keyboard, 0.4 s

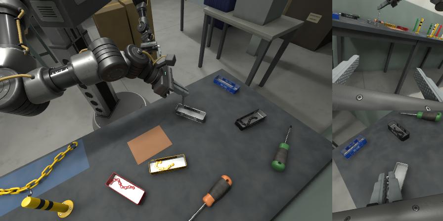R 43 386 388, 75 66 3, 4 0 -100, 6. L -131 523 865, 16 7 -98, -99 0 -16, 110. Camera 507, -5 78 62, 100 6 0

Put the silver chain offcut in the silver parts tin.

R> d18 f41 s11 x6
